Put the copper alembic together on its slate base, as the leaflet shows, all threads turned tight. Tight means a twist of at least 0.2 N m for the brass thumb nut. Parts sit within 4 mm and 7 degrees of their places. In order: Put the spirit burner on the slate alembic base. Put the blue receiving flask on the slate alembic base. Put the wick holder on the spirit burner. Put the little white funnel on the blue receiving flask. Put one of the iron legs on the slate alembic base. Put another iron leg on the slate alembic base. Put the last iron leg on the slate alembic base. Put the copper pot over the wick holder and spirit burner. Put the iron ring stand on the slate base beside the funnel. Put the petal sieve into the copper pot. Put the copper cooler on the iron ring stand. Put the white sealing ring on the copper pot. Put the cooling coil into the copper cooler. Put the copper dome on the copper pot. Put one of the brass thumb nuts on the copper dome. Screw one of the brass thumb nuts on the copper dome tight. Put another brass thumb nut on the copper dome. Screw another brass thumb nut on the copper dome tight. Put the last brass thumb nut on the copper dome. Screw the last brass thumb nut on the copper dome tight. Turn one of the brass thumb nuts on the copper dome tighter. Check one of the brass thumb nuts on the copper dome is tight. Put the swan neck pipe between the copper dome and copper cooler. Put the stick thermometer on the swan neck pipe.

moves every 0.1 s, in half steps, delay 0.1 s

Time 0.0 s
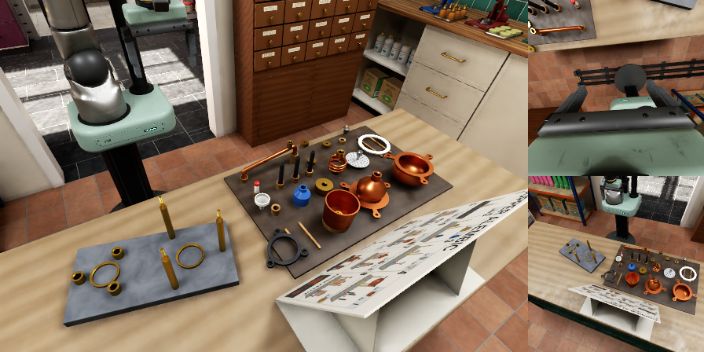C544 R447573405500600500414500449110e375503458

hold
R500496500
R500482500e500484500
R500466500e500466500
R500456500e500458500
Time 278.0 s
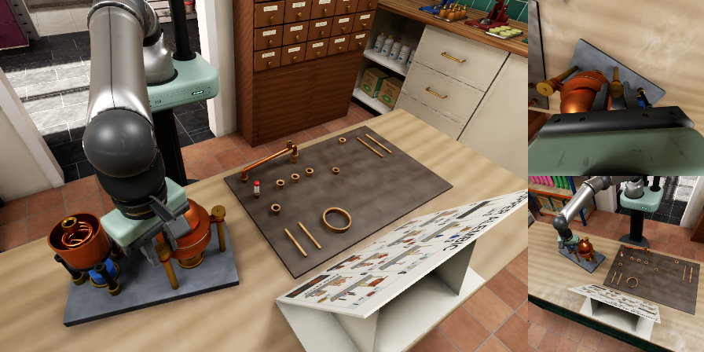C544 R460612314500600499424500435026e433544400

R499500502502608501500
R499500502500606500500
R499500502500606500500
R499500502500606500500
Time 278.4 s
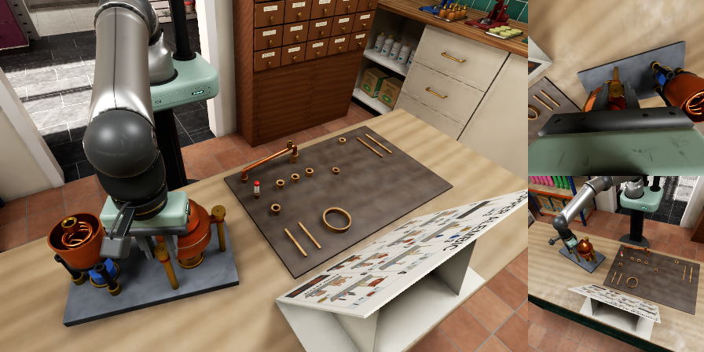C544 R460612314500600500401500513026e436544401

R499500502501608498500
R501500503501608498500
R502500501500606500500
R502500501500606500500
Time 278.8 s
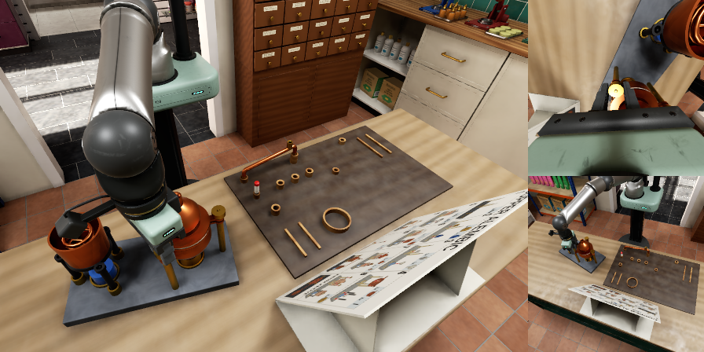C544 R460612314500600500443500582026e437545401

R500500500500598500500
R500500500500560500500
R502500501500522500500
hold
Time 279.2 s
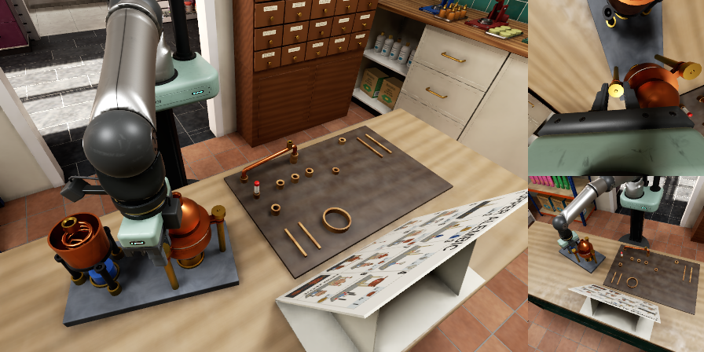C544 R460613314500600500496500600026e439545402

hold
R500500500500534500500
R500500500500562500500
R500500500500544500500
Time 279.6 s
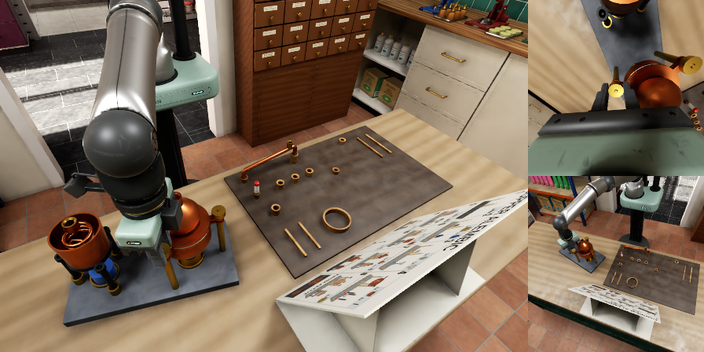C544 R460613314500600500514500599026e439545402

R499500502500516500500
R499500502
hold
R499500502500506500500
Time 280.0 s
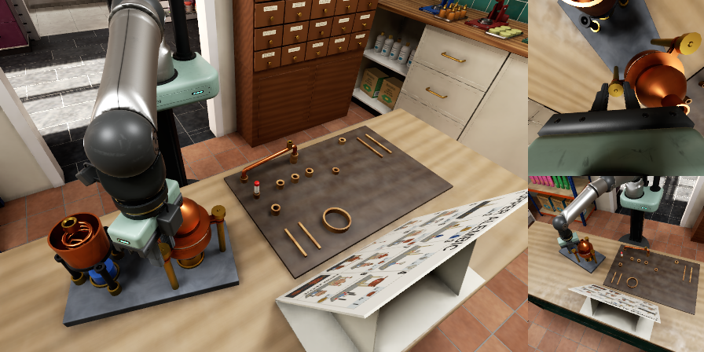C544 R460612314500600500527500596026e439545402

R499500502500534500500
R499500502500556500500
R499500502502542501500
hold
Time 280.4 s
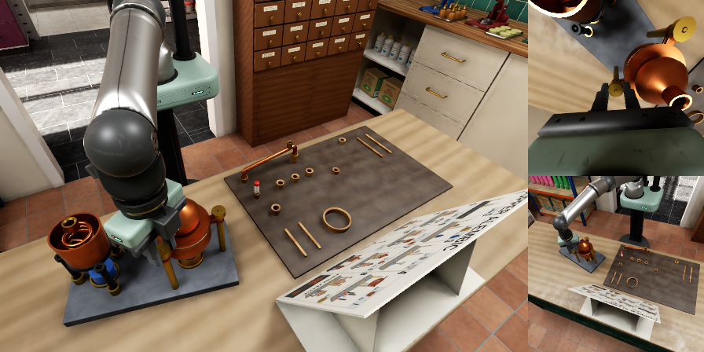C544 R460612314500600500551500586025e440546402

hold
hold
R500500500500532500500
R500500500500560500500
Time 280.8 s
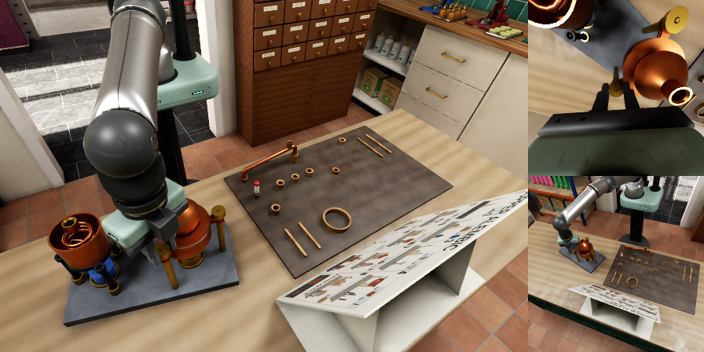C544 R460612314500600500557500582025e440546402

R500500500500544500500
hold
R500500500500506500500
hold
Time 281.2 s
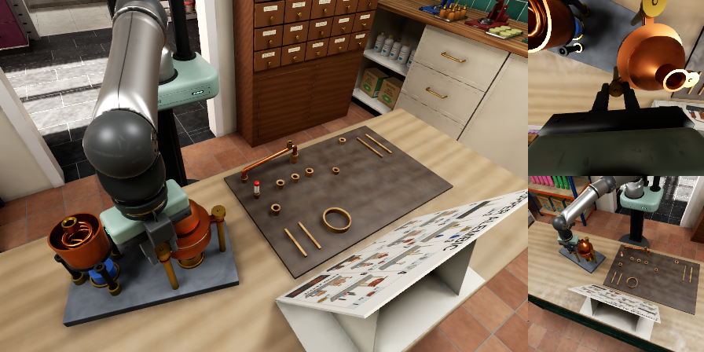C544 R460612314500600500575500566024e440547402

hold
R500500500500524500500
R500500500500542500500
R499500502500532500500
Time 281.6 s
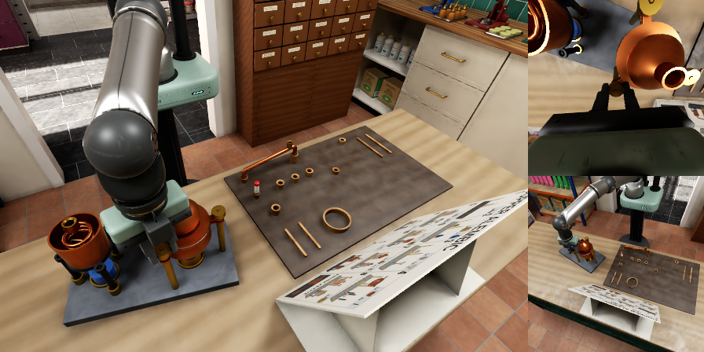C544 R460612314500600500583500556025e441547402

hold
hold
R500500500500502500508
hold
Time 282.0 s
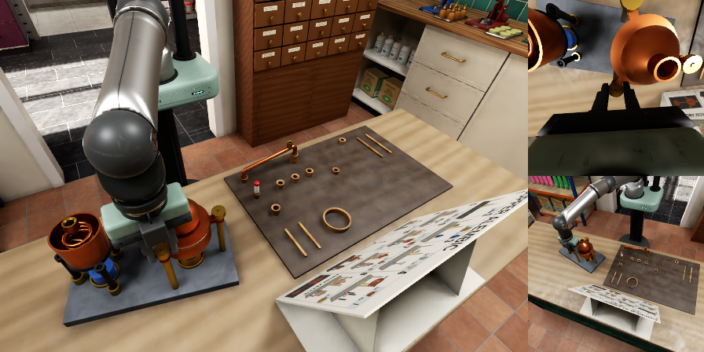C544 R460612314500600500587500548025e441546402

hold
R500500500
R500500500500494500500
R500500500500460500500
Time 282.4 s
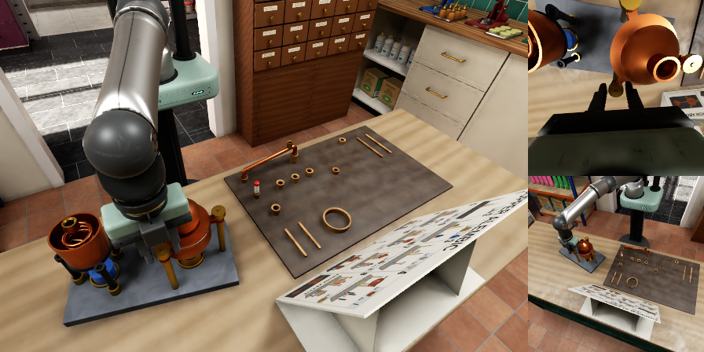C544 R460613314500600500587500550034e441546402

R500500500500426500500
R500500500500414500500
R500500500500410500500
R499502502500410500500
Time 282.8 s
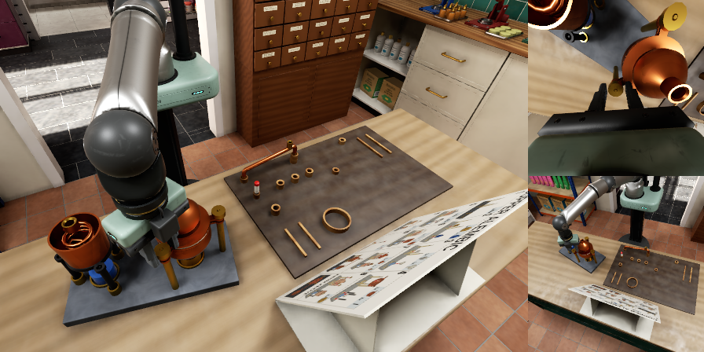C544 R460612314500600500541500591034e440546402

R500500500500416500500
R500500500500450500500
R500500500500484500500
hold
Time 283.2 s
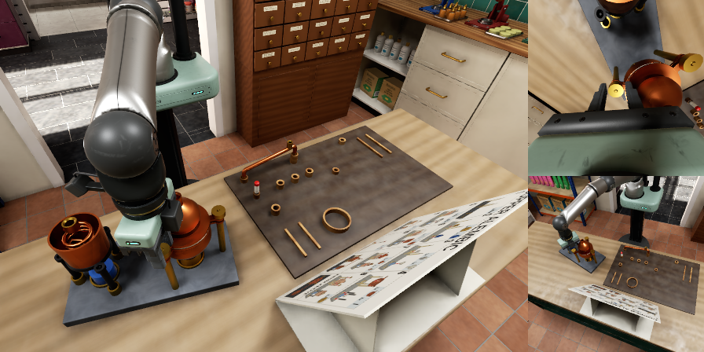C544 R460613314500600500502500600033e439545402

hold
R500500500500500500467
hold
hold
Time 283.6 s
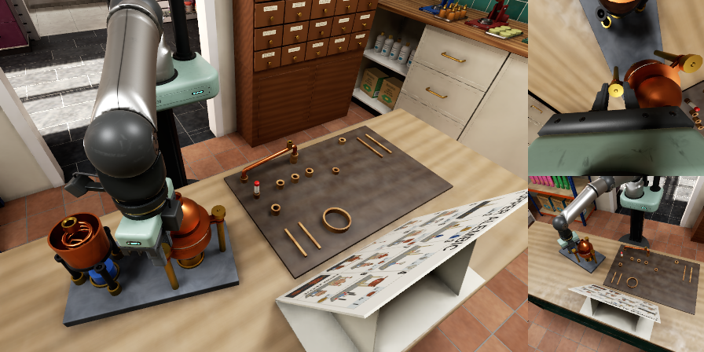C544 R460613314500600500502500600025e439545402

hold
R500500500500508500500
R500500500500544500500
R500500500500576500500
R500500500500558500500
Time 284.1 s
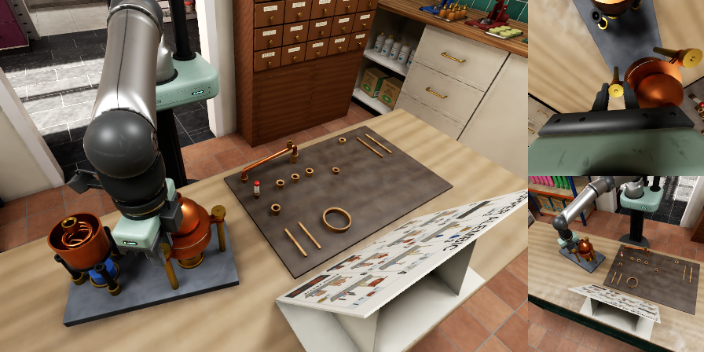C544 R460613314500600500524500597026e439546402

hold
hold
hold
R500500500500502500510
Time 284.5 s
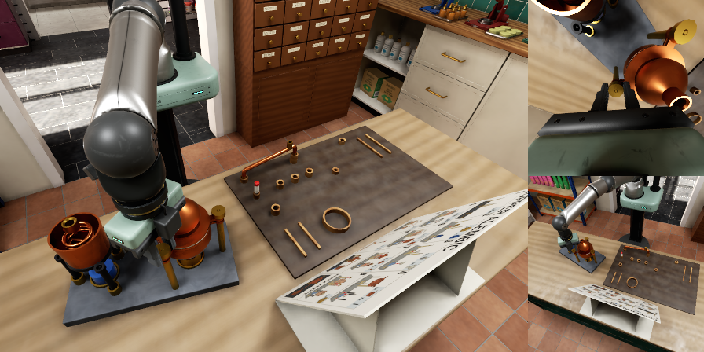C544 R460613314500600500540500592026e439546402

R500500500500502500508
hold
hold
R500488500
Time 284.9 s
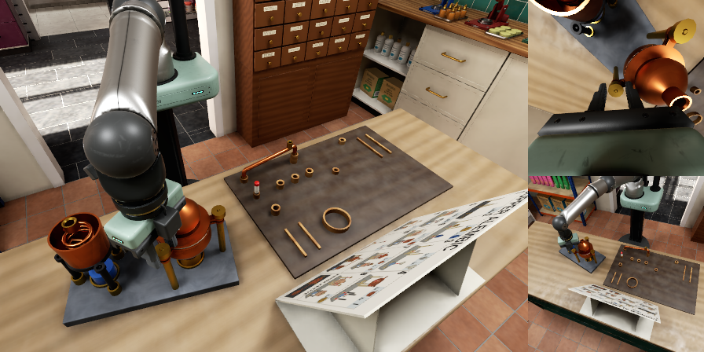C544 R460613314500600500541500591034e439546402

R499470502
R499448502500498500500
R499426504500494500500
R496418509500488500500
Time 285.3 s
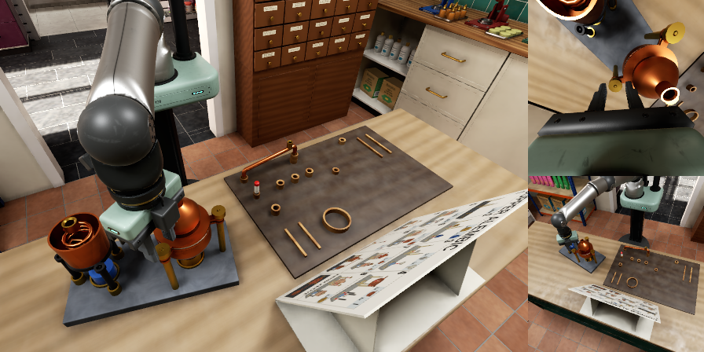C544 R460604314500600500540500592034e438543402

R495420519500476500500
R494440526500466500500
R492466531500458500500
R491488533500454500500
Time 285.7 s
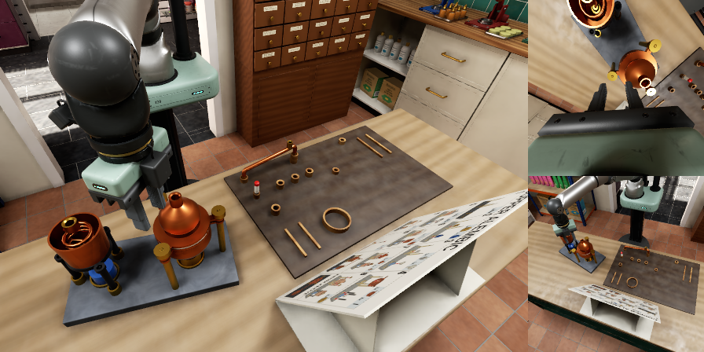C544 R458589319500600500520500598034e438530408

R493498534500454500500
R491502535500454500500
R491502535502454501500
R491502535502454501500
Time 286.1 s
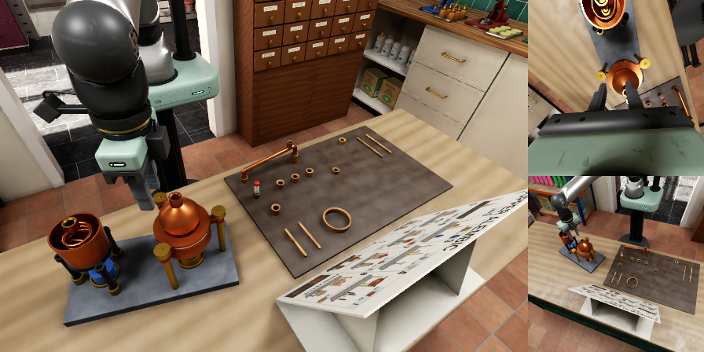C544 R456588327500600500484500599034e437519415

R491504533500454500500
R489502532500454500500
R491500533500454500500
R491504533500454500500
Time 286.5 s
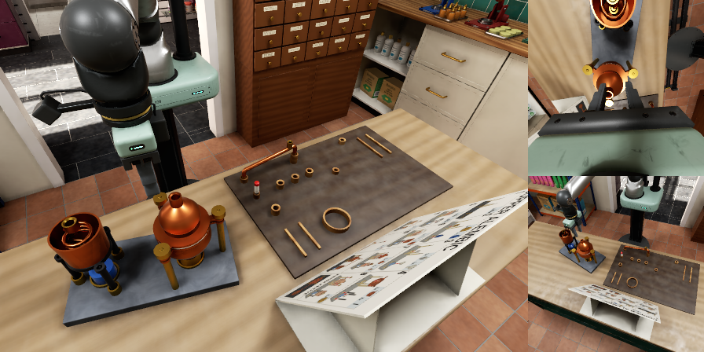C544 R454589334500600500450500586034e434511421

R491508535500454500500
R490526531500458500500
R494554526502464501500
R495576519502474501500
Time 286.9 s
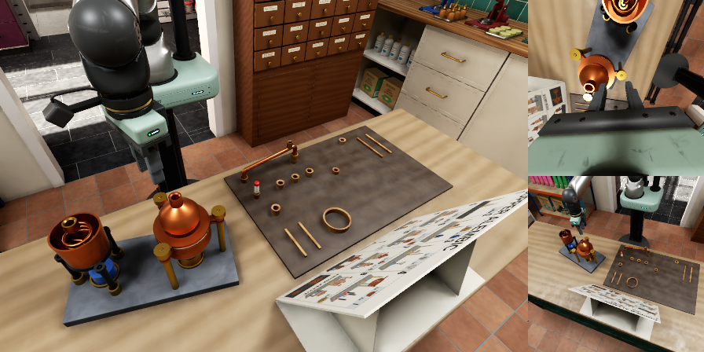C544 R453592341501600499426501567034e432506425

R497582512500486500500
R499570504500494500500
R500552500500498500500
R500530500
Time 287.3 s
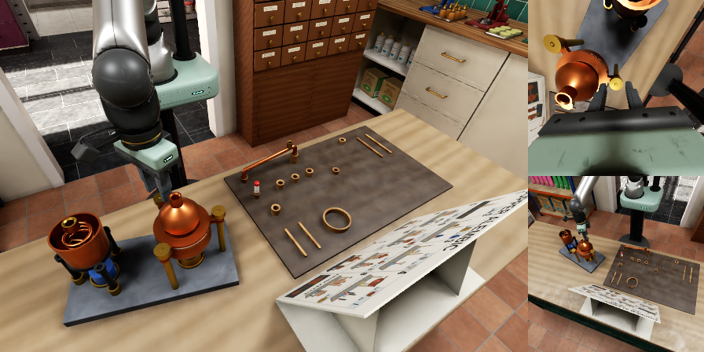C544 R452610343500600500417500556034e432510421

R499512502
R500502500
hold
hold
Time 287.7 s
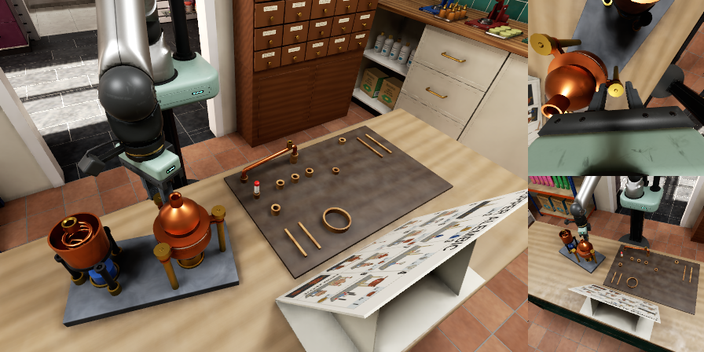C544 R452613343500600500417500556034e432511421

R500500500500500500466
hold
hold
hold
R502500501500516500500
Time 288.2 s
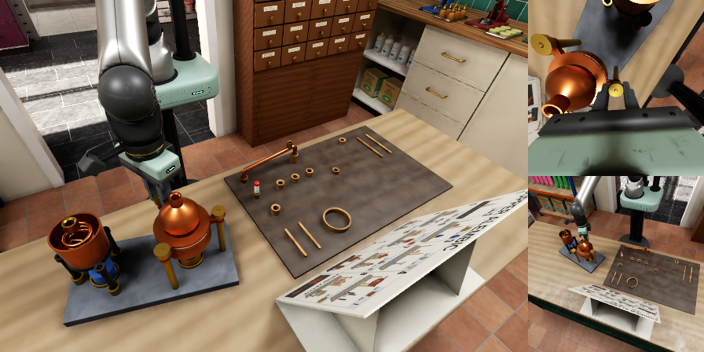C544 R452613343500600500417500556024e432511421

R502500501500542500500
R502500501500562500500
R500500500500568500500
R500500500500552500500
